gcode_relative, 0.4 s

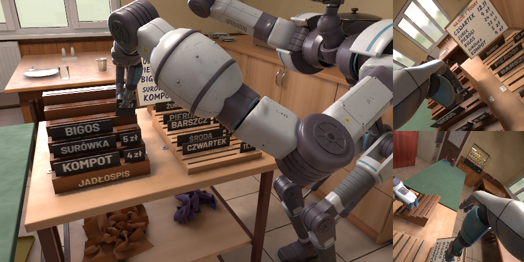R 723 -221 510, 0 0 -100, 100 0 0, 119, tips 21 -14 152, 30 130 154, 6 130 155. L 845 38 194, 17 -11 -98, -8 99 -12, 0, tips 22 -46 153, 33 -67 154, 9 -65 154. Base. Camera 889 829 454, -28 -86 -42, -95 30 1

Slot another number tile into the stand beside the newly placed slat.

T2 G91 G1 X1.1 Y1.5 Z-14.5
